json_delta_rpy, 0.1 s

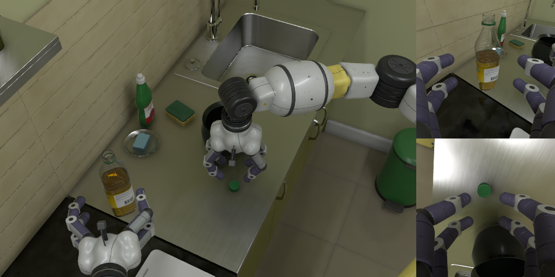R 745 -20 67, 4 -4 -100, 75 66 0, 60, tips 29 -43 235, 29 42 235, -29 43 235, -29 -42 235. L 812 379 182, 81 -52 -29, -54 -84 0, 135, tips 29 80 235, 29 -80 235, -29 -80 235, -29 80 235. Camera 111 616 1302, 49 -41 -77, -66 -75 -2

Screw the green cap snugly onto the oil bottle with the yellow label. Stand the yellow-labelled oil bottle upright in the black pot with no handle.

{"right": {"position": {"x": -0.6, "y": -0.2, "z": -0.8}, "rotation": {"roll": -0.2, "pitch": -0.1, "yaw": 0.0}, "grip": 0.28, "thumb": {"thumb_x": 0.0, "thumb_y": 2.5, "thumb_z": 0.0}, "index": {"index_x": 0.0, "index_y": -3.0, "index_z": -0.1}, "middle": {"middle_x": 0.0, "middle_y": -2.3, "middle_z": -0.3}, "ring": {"ring_x": 0.0, "ring_y": 3.1, "ring_z": -0.1}}, "left": {"position": {"x": 2.6, "y": -2.5, "z": -0.5}, "grip": 0.64, "thumb": {"thumb_x": 0.0, "thumb_y": -7.1, "thumb_z": 0.0}, "index": {"index_x": 0.0, "index_y": 5.2, "index_z": 0.0}, "middle": {"middle_x": 0.0, "middle_y": 5.2, "middle_z": 0.0}, "ring": {"ring_x": 0.0, "ring_y": -6.3, "ring_z": -0.3}}}
